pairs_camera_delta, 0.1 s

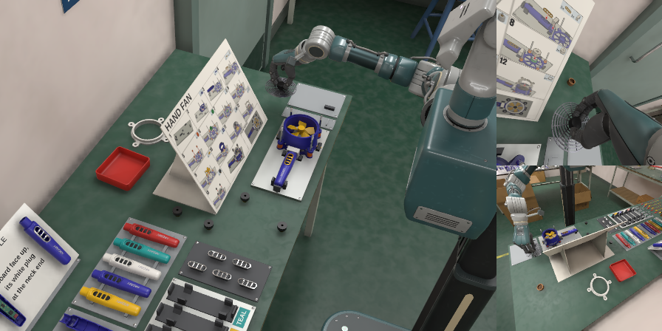R 103 -257 1787, -6 69 72, -74 -52 44, 17, tips 15 29 124, 23 62 125, 6 61 125, -10 41 57, -21 40 52. Base. Camera 1963, 5 -69 -72

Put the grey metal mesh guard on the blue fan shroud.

position x=+20 y=+21 z=-51 rotation rx=-0.3 ry=-2.6 rz=-3.1 grip=-15 thumb thumb_x=+0 thumb_y=+12 thumb_z=-4 index index_x=-1 index_y=-5 index_z=-2 middle middle_x=+0 middle_y=-6 middle_z=-3 ring ring_x=-1 ring_y=+0 ring_z=+0 little little_x=+0 little_y=+0 little_z=+0 | base forward=+0 left=+0 turn_left=+0.0
